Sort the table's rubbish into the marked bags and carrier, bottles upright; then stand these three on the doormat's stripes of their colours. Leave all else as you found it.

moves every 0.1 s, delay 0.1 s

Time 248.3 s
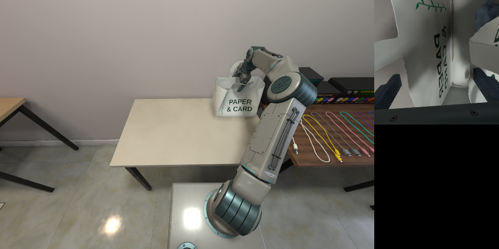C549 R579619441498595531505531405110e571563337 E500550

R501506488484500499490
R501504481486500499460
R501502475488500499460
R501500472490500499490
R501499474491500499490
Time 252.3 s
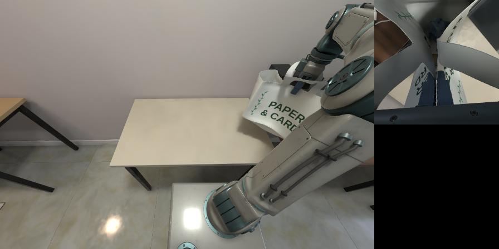C549 R607579360500600500436500423002e560525286 E500550

hold
hold
hold
hold
hold
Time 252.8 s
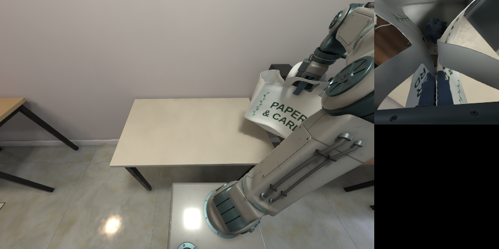C549 R607579360500600500436500423002e560525286 E500550

hold
R500499500
hold
B499500501
B494500507
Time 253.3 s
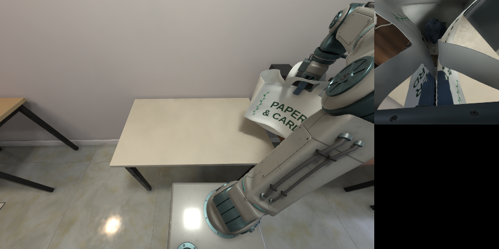C549 R607579360500600500436500423002e560525286 E500550

B485500519
B474499535
R499499499 B464498549
R498499500 B455497560
B448497567
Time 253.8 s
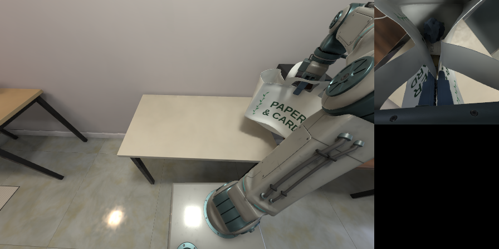C549 R607579360500600500436500423002e560525284 E500550

B442496574
R500500500 B438495579
B436495583
B436495582
B438495579
